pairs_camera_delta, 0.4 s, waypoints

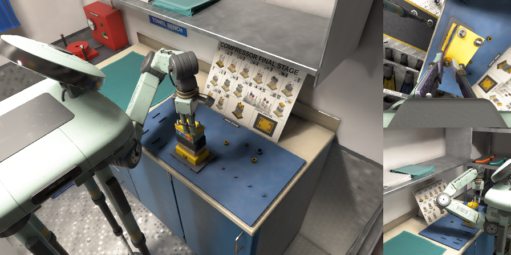R -2 -2 1003, 8 71 70, 32 -68 66, 18. Base. Camera 912, -9 -71 -70

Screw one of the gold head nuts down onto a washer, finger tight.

position x=+0 y=+0 z=+0 rotation rx=+1.8 ry=+15.0 rz=+14.8 grip=+14 | base forward=+0 left=+0 turn_left=+0.0
